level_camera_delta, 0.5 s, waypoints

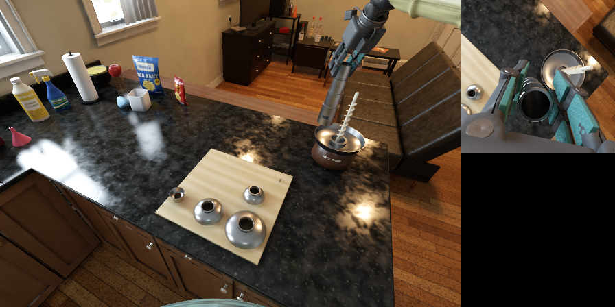R 353 267 705, -3 91 40, 100 1 4, 37. Base. Head 18 42. Camera 740, 0 67 74, 100 0 0

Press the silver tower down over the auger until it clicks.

R623408592501506499490 B500500500
